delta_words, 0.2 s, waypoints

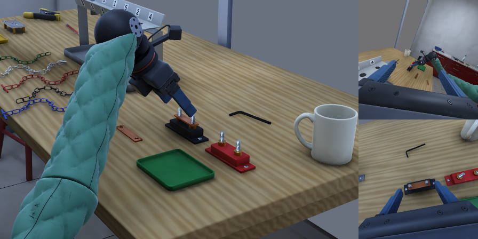R -4 437 1145, 52 79 33, 54 0 -84, 82. L -306 208 1475, 73 7 -68, -67 -17 -73, 110. Camera 510, 0 38 92, 100 0 0

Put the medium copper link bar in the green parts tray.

R right 19 down 31 away 12 tipaway 0 L near 1 tipaway 0
